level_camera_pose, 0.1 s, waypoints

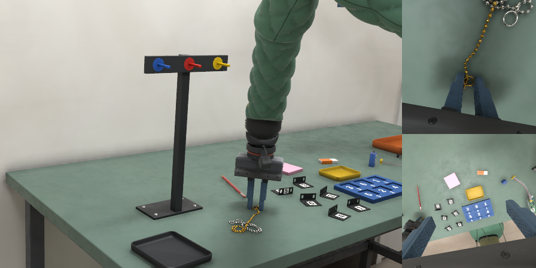R 372 -22 1647, 0 100 0, 84 0 55, 110. L 164 470 1237, 0 100 0, -98 0 20, 17. Camera 482, 2 24 97, 100 -6 0
R593494662500600500584500555110 L541618559500600500402500520017

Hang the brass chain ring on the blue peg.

L542607558496600506404494526014
